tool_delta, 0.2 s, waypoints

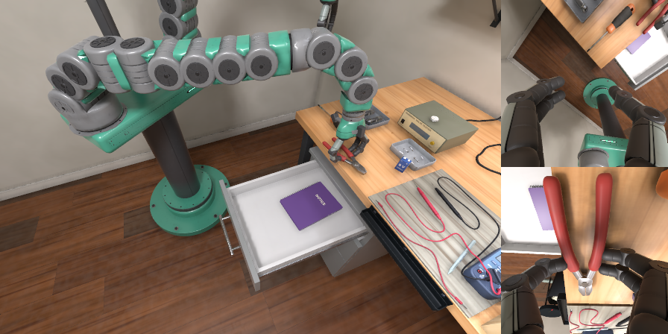R 292 568 500, 10 98 -18, 89 0 46, 41, tips 0 -30 130, 12 29 130, -12 26 130. L 226 303 811, 0 100 0, -44 0 -90, 65, tips 0 45 146, 12 -37 147, -12 -37 147. Camera 841, -3 77 64, 100 4 0

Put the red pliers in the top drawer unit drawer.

R497500485500500500485t500519490i500484494m500482492 L500500500500500500490t500494500i500503500m500503500
